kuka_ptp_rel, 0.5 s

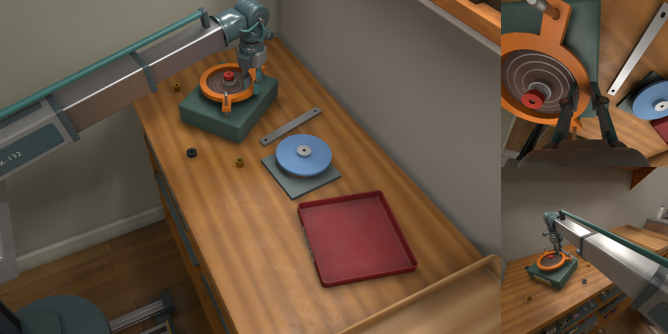R joints -10 97 185 185 0 -97 -25, 861 145 121, 0 0 -100, 58 -81 0, 20. Torso joints 614. Base. Camera 419 -774 916, 28 60 -75, 90 -44 -1

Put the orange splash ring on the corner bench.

PTP_REL {A1 0.02, A2 1.10, A3 0.9, A4 0.9, A5 0.00, A6 -1.07, A7 -0.02}
GRIP(0.0)
